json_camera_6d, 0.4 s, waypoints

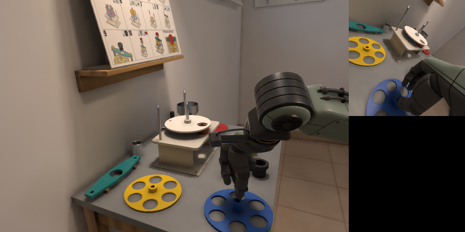R 141 158 527, 5 94 33, -8 -32 94, 30, tips 19 31 148, 30 81 150, 8 80 150, -14 48 80. Camera 397, -6 -94 -32
{"arm": {"position": [0.141, 0.158, 0.527], "rotation": [-0.995, 0.078, -0.062, -0.084, -0.323, 0.943], "gripper": 0.030, "thumb": [0.019, 0.031, 0.148], "index": [0.030, 0.081, 0.150], "middle": [0.008, 0.080, 0.150], "ring": [-0.014, 0.048, 0.080]}}

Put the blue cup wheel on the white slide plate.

{"arm": {"position": [0.145, 0.174, 0.519], "rotation": [-0.992, 0.094, -0.079, -0.105, -0.317, 0.943], "gripper": 0.030, "thumb": [0.019, 0.031, 0.149], "index": [0.030, 0.080, 0.150], "middle": [0.008, 0.080, 0.150], "ring": [-0.014, 0.048, 0.080]}}
